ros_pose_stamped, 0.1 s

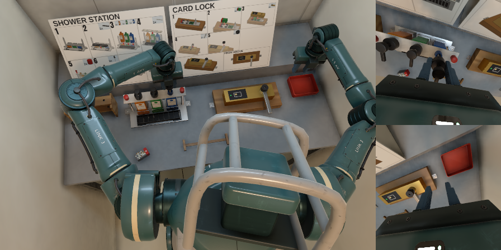R 581 -357 190, 1 0 -100, 0 -100 0, 34. L 506 173 194, 0 -1 -100, 18 -98 1, 31. Base. Camera 8 100 1089, 35 0 -94, 0 -100 0
right_pose: {position: {x: 0.5806, y: -0.3569, z: 0.1904}, orientation: {x: 1.000, y: 0.002, z: 0.003, w: 0.000}}
right_gripper: {position: 0.0340}
left_pose: {position: {x: 0.5055, y: 0.1727, z: 0.1935}, orientation: {x: 0.996, y: 0.092, z: -0.001, w: 0.007}}
left_gripper: {position: 0.0310}
base: {forward: 0.0000, left: 0.0000, turn_left: 0.000}

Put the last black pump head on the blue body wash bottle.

left_pose: {position: {x: 0.5060, y: 0.1727, z: 0.1906}, orientation: {x: 0.996, y: 0.092, z: -0.001, w: 0.007}}
left_gripper: {position: 0.0150}
base: {forward: 0.0001, left: 0.0000, turn_left: 0.000}
